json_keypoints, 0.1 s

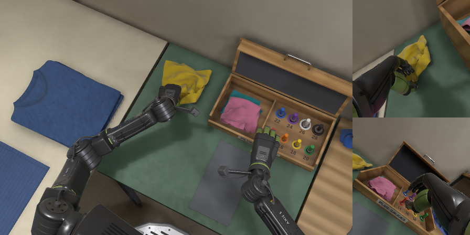R 556 -168 1004, 47 9 -88, 87 16 48, 31, tips 15 24 124, 21 70 125, 4 70 125, -13 70 122, -27 73 110. L 599 166 871, 1 1 -100, -95 -30 -1, 32, tips 15 -23 124, 21 -70 125, 4 -70 125, -13 -71 122, -28 -73 109. Base. Camera 84 -174 2371, 29 19 -94, 45 -89 -4
{"right": {"points": [499.5, -178.4, 1109.1, 533.6, -172.0, 991.5, 577.7, -164.1, 1015.7], "thumb": [15.1, 24.0, 124.0], "index": [21.1, 69.6, 125.3], "middle": [4.3, 70.4, 125.0], "ring": [-12.7, 70.1, 121.8], "little": [-27.4, 72.7, 109.5]}, "left": {"points": [598.1, 164.6, 990.6, 574.6, 158.6, 870.2, 624.3, 174.0, 871.0], "thumb": [15.1, -23.2, 124.2], "index": [20.8, -70.2, 125.1], "middle": [4.2, -70.4, 125.0], "ring": [-12.5, -70.6, 121.7], "little": [-28.0, -72.6, 109.3]}, "base": [0.0, 0.0, 0.000]}

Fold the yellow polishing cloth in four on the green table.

{"right": {"points": [499.5, -178.2, 1109.1, 533.5, -172.0, 991.4, 577.8, -164.1, 1015.8], "thumb": [15.2, 23.8, 124.0], "middle": [4.4, 70.4, 125.0], "ring": [-12.7, 70.2, 121.8], "little": [-27.4, 72.8, 109.5]}, "left": {"points": [597.2, 165.4, 987.7, 573.9, 159.5, 867.4, 623.1, 174.8, 868.1], "thumb": [15.1, -27.7, 123.7], "index": [20.8, -69.3, 125.0], "ring": [-12.6, -66.2, 121.7], "little": [-28.0, -67.8, 109.3]}}
